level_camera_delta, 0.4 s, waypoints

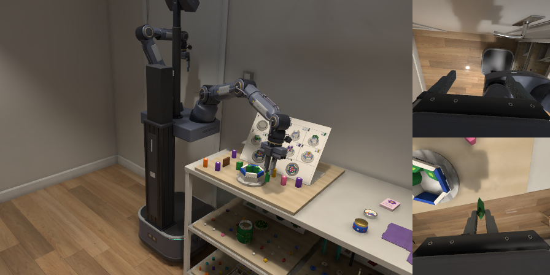R 301 636 1262, -13 98 -12, 66 -1 -75, 17. L -160 376 2315, 0 100 1, 74 0 -67, 110. Base. Camera 776, 1 36 93, 100 -4 0

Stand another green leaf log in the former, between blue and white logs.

R466499596501544501496 L500500501 B500500500
